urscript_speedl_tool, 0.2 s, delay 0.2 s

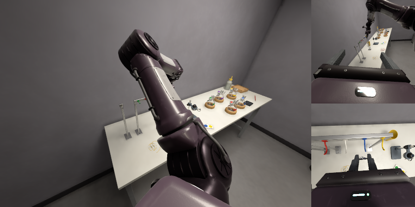R 54 411 682, -11 90 42, 87 -12 49, 25. L -366 209 52, 50 13 85, 78 36 -51, 110. Camera 747, 0 56 83, 100 0 0

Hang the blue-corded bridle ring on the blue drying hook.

speedl(in_tool([0.005, 0.005, 0.002, 0.00, 0.00, 0.00]), a=5) # right
rq_move(211) # right
speedl(in_tool([0.000, 0.000, 0.000, 0.00, 0.00, 0.00]), a=5) # left
rq_move(0) # left
